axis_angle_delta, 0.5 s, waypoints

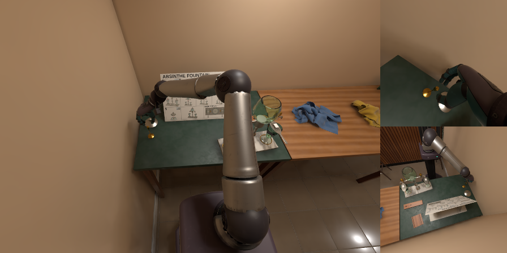R 560 336 145, 0 0 -100, 1 100 0, 29, tips 15 25 124, 24 69 125, 7 69 125, -10 40 66, -22 39 60. Base. Camera 18 149 795, 60 -5 -79, -8 -100 0

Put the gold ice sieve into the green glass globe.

position: 0.3 1.2 -1.4; rotation: 0.57 -0.59 0.57 0.2; gripper: 2.9; thumb: 0.0 0.0 0.0; index: 0.1 0.0 0.0; middle: 0.0 0.0 0.0; ring: 0.0 0.0 -0.1; little: 0.0 0.0 0.0
base: 0.0 0.0 0.0
